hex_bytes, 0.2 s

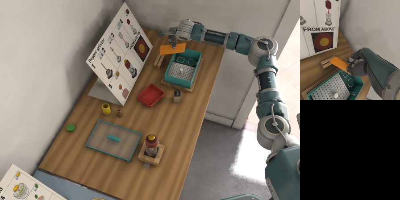R 114 1059 1053, -1 100 1, -18 -2 98, 0, tips 15 41 124, 23 53 125, 6 53 125, -10 43 56, -22 42 51. Base. Camera 1205, 0 82 57, 100 0 0

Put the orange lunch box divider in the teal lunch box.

69A75C7F48077E7ADAFFF800800800800800800800800800800800800800800800800800800
